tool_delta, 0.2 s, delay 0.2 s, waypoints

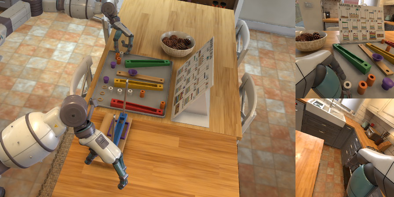R -12 1058 832, 0 100 0, 85 0 -52, 119, tips 21 -14 152, 30 130 154, 6 130 155. L 11 1319 1911, -7 82 -56, -99 0 13, 19, tips 21 -30 153, 22 -86 155, 9 -54 92. Base. Camera 1345, 8 65 75, 99 -12 0

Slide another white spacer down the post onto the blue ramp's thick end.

R500500500500500499500t500500500 L500501506500499501499t500498500i500502500m500500500 B500500500
